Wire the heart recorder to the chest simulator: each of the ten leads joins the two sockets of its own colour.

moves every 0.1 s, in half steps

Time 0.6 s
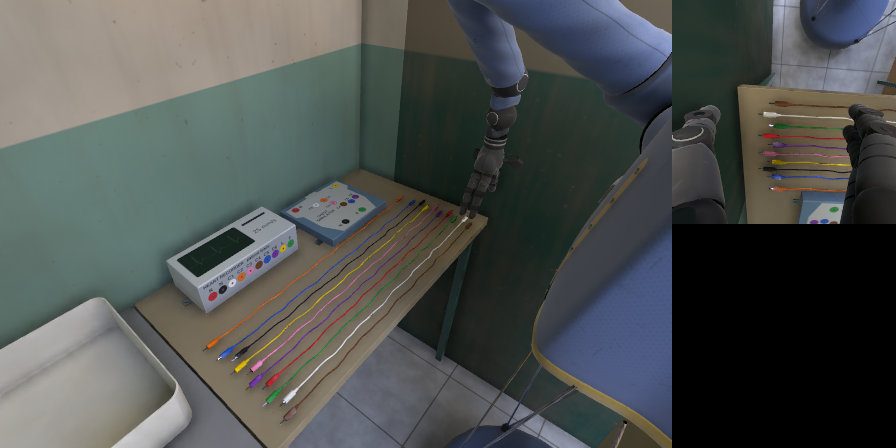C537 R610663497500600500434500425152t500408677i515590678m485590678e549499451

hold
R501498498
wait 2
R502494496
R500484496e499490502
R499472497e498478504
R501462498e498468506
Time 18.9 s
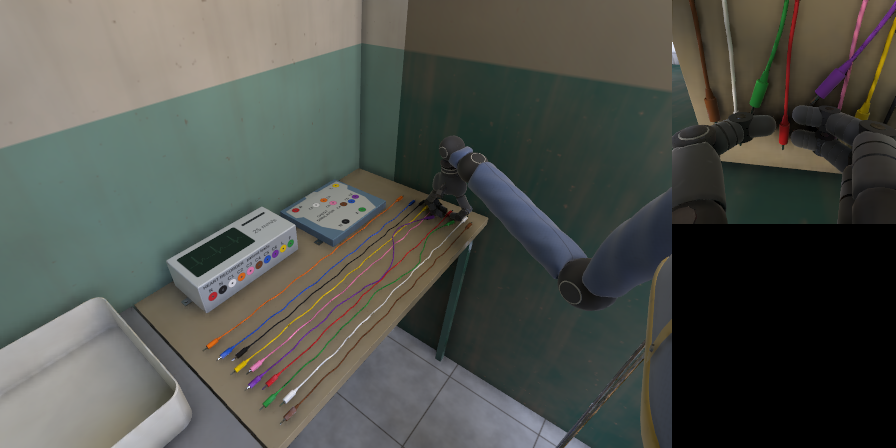C537 R594692518511599504425505565016t500480658i515518658m485519659e641660398

Rt500507497i500496499m500494498
hold
Rt500504498i500496499m500496498
Rt500503499i500497500m500497499
Ri500497500m500497499
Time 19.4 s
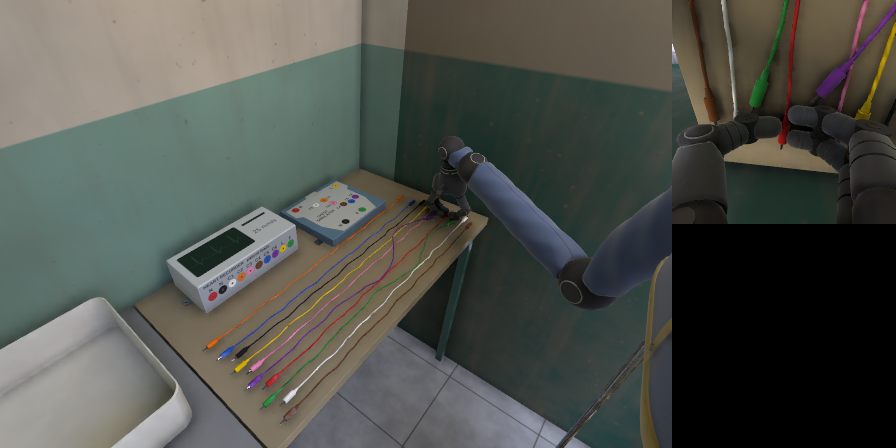C537 R594693518511599504425506565005t500486656i515513657m485514658e641660399

Rt500503499m500496499
Rt500504499i500498500
Ri500498500m500495499
Ri500497500
R501498498t500505498i500497499
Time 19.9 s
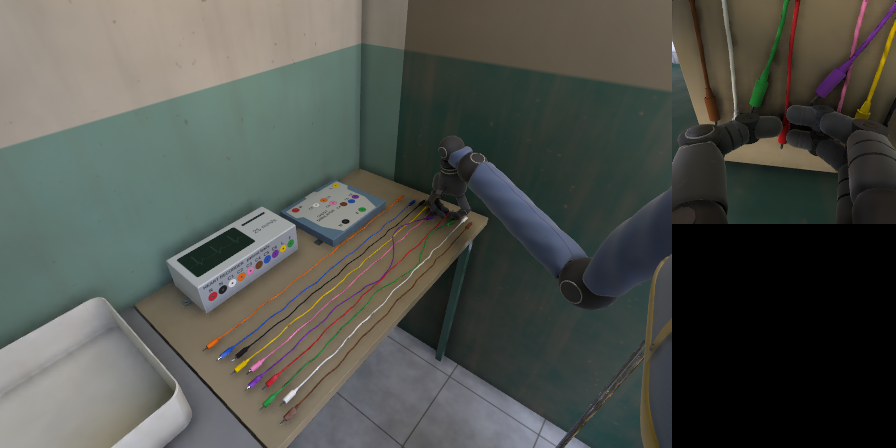C537 R594692518511599504425506565004t500487657i515512658m485514659e641659399

Rm500494498
Ri500497499
hold
hold
Rt500506498
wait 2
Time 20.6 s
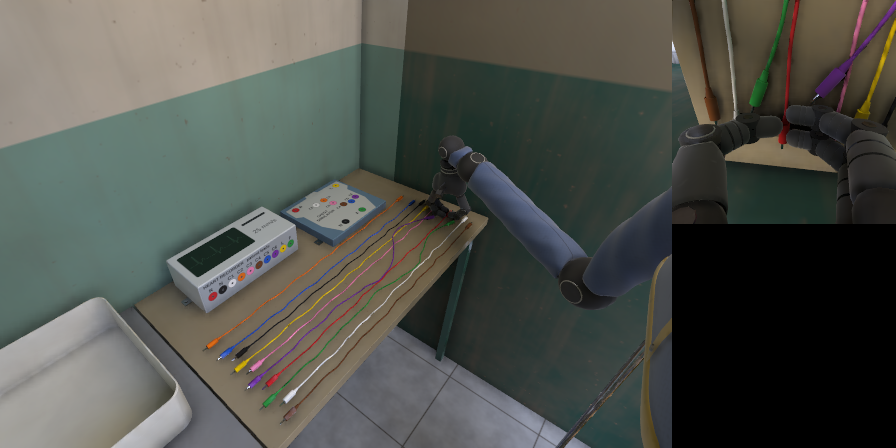C537 R594692518512599504425506565003t500487657i515511659m485514660e641659399

R501486498t500507497i500496498m500492497
R501470498t500509495i500494497m500491496
R501448498504502502500t500509495i500493497m500490495
R500432496511504505500
R498414495524508510500t500510495
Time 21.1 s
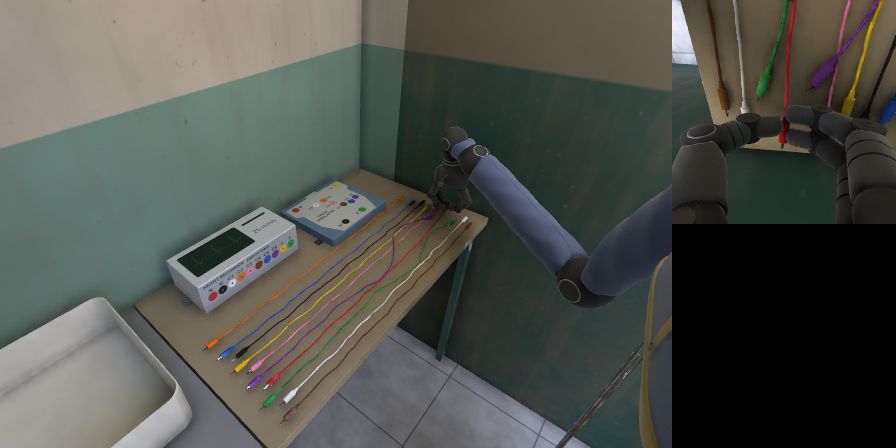C537 R594683518510599508426502567003t500487658i515511659m485514660e641659399

R490406494535512514500t500510494m500489495
R463414491541514517500
R435436489542512513500
R425460489539510512500
R426480491535506510500e585480541
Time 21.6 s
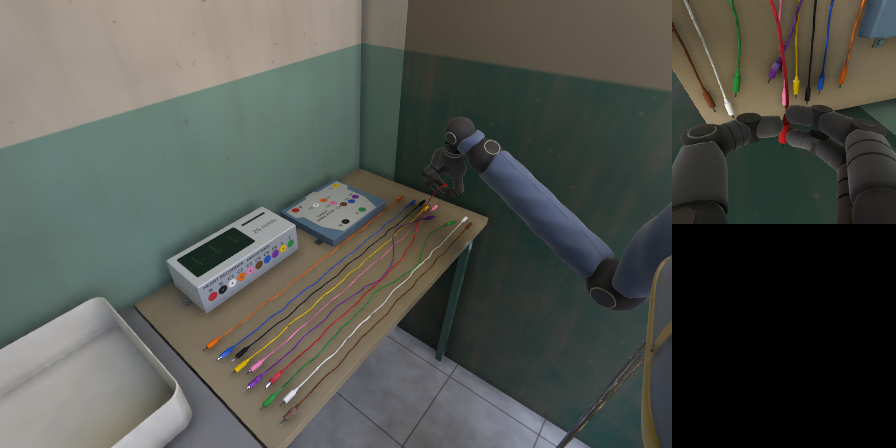C537 R581664516502591542435469569002t500487658i515511659m485514661e660659399

R424490490531506515500e574472552
R412490488525514528500
R404488486522520541500
R399488487518518551500
R401488488516516556500
